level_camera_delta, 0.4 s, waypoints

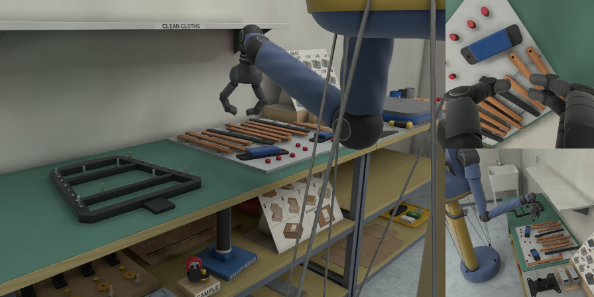R 64 293 1422, -11 99 8, -99 -11 1, 30, tips 0 -27 159, 15 25 160, -15 25 160. Base. Camera 1199, 0 28 96, 100 0 0

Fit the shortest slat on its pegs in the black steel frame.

R610524527492500488499t500500500i500500500m500500500 B500500500
